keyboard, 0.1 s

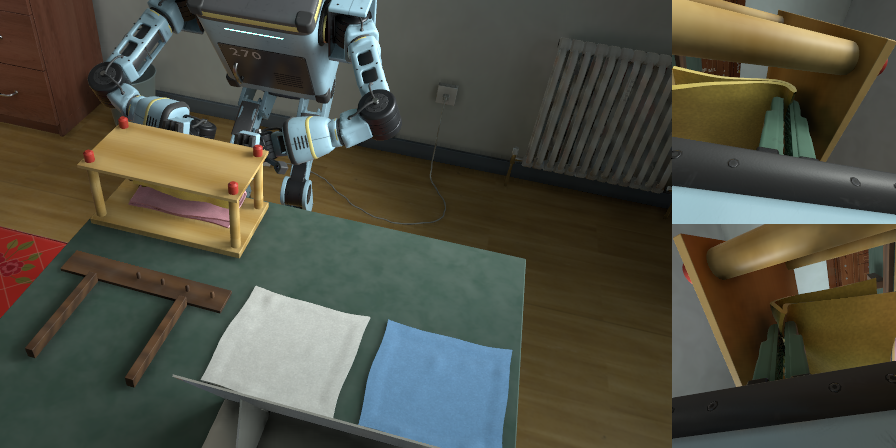R -371 849 1230, -40 -34 -85, -9 94 -33, 4. L -185 845 1180, -28 -34 -90, 9 -94 33, 4. Base. Camera 981, 4 65 76, 100 -7 0

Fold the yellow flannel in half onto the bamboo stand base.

R> x4 L> x4
